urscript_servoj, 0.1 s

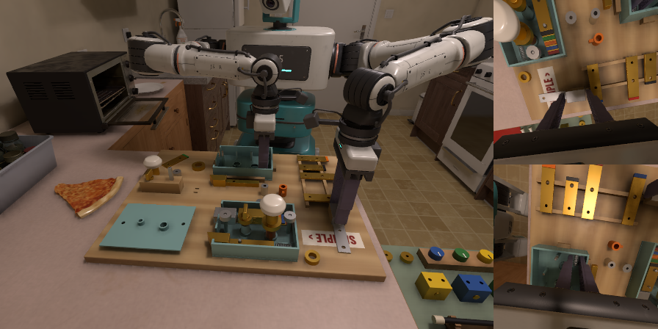R joints 99 13 -93 103 98 -87 -8, 374 10 941, 0 0 -100, 99 14 0, 16. L joints 111 36 -114 91 107 -79 -36, 505 198 947, 0 0 -100, -100 -9 0, 53. Torso joints 343. Base. Camera 968 95 1331, -83 -18 -53, -22 98 0
servoj([1.7285, 0.2221, -1.6309, 1.7966, 1.7153, -1.5122, -0.1449]) # right
rq_move(224) # right
servoj([1.9391, 0.6338, -1.9823, 1.5816, 1.8661, -1.3865, -0.6201]) # left
rq_move(149) # left
set_torso([0.343])
set_base([0.000, 0.000, 0.0000])

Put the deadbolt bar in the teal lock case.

servoj([1.7270, 0.2221, -1.6323, 1.7969, 1.7138, -1.5107, -0.1449]) # right
rq_move(204) # right
servoj([1.9304, 0.6347, -1.9847, 1.5847, 1.8579, -1.3774, -0.6169]) # left
set_base([0.000, 0.000, 0.0002])
